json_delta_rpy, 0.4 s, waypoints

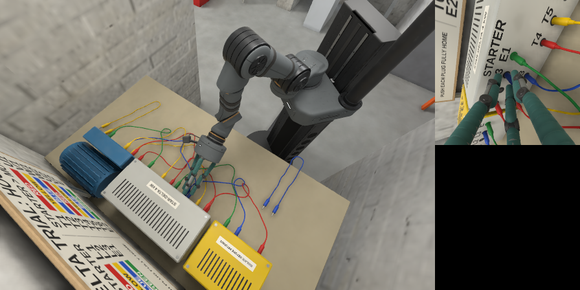R 628 332 129, 63 58 -51, 40 -81 -43, 24. Base. Camera 585 518 831, -13 -43 -90, -97 25 3

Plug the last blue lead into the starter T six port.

{"arm": {"position": {"x": -0.3, "y": -1.6, "z": 0.0}}}
